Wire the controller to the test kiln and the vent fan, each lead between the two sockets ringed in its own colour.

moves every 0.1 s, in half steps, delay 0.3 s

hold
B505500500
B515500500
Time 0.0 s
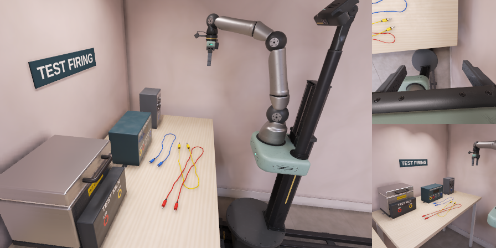C526 R543555580500600500510500599110e618516535

B525500500
B525501499
B514501499
hold
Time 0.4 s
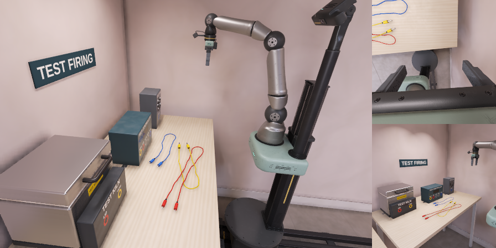C526 R537555581500600500510500599110e613516536

hold
hold
hold
hold
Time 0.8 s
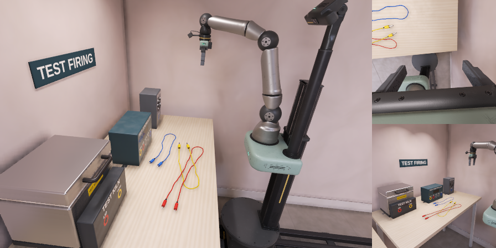C526 R534555582500600500510500599110e609516536

hold
hold
R500502500
R500512500e500512500
R500526500e500528500
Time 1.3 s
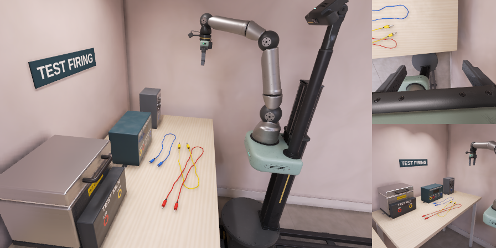C526 R533555581500600500510500599110e609516536

R500538500e500540500
R500548500e502542500
R500552500e502542500
R500548500e500540498
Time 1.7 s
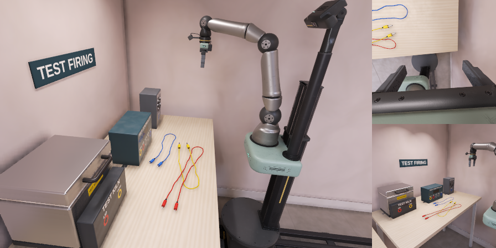C526 R533560581500600500510500599110e609521536

R500542500e500540498
R500538500e500540500
R500538500e500540502
R500540500e500540500
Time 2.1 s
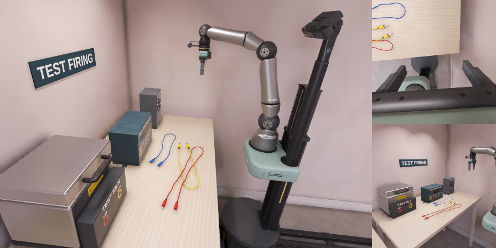C526 R533571581500600500510500599110e609530536

R500540500e500540500
R500538500e500540500
R500538500e500540500
R500532500e498540500
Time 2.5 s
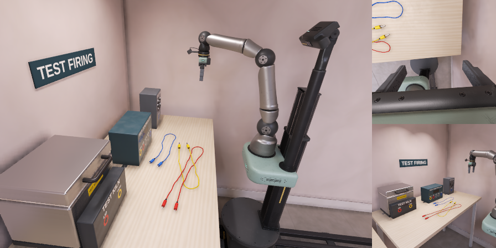C526 R533580581500600500510500599110e610539536

R500520500e498534502
hold
hold
hold
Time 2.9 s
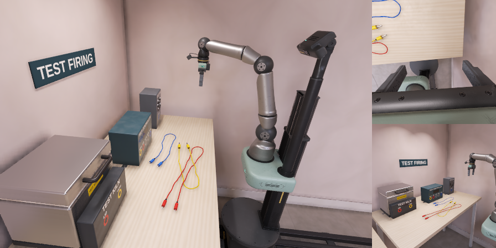C526 R533587581500600500510500599110e609547536

hold
hold
R492510482500498502460
R480520462498492502460
R467530438496484504460
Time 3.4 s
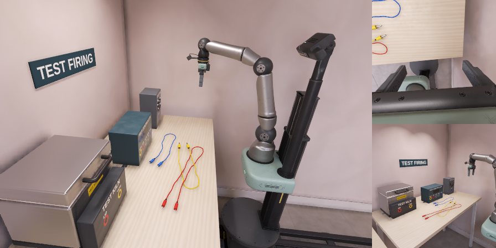C526 R533587581500600500510500599110e609547536

R459540426496478508460
R457544416494476510467
R455544414494474512500
R455544414494474512500
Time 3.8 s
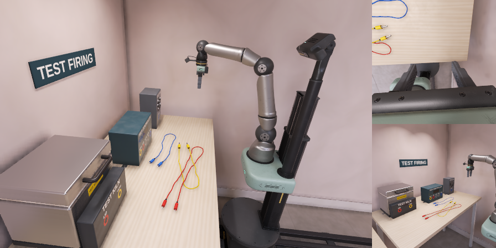C526 R528592572497600498502502600053e610547533

R457544414494474510500
R455546416494474510500
R453546414494472512500
R455544414494474512500
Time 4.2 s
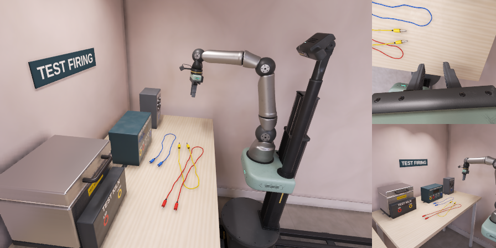C526 R518602553490599493482505598035e610547531

R455544414494474510500
R455544414494474510500
R455544414494474510500
R455546414494474510500
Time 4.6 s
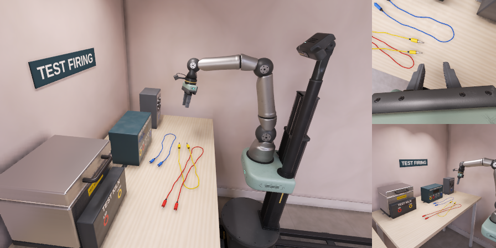C526 R507612534484598486462507592035e605548530

R455546416494474512500
R455544414494472512500
R455544414494472510500
R453546416494474510500
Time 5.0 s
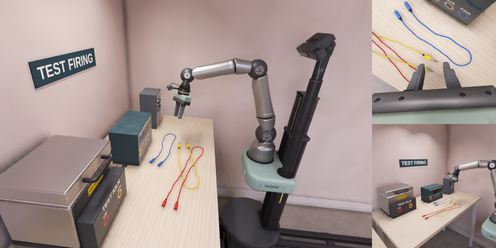C526 R497622515480596479443507582035e596551529

R455548418492474512500
R455550420492474512500
R453554422494474510500
R453560428494476510500
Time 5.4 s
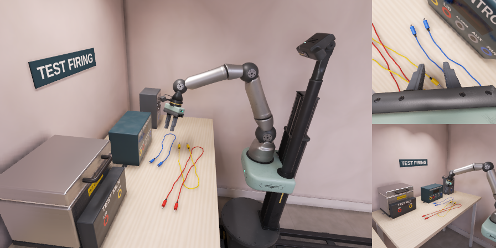C526 R486632497478593470427505568035e584556528

R455562440494480510500
R466554462496488506500
R478542480500494502500
R488522492500498502500
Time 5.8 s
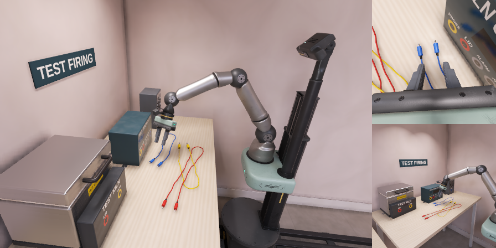C526 R476645481478590462415501553035e570565526

hold
hold
hold
R498514498
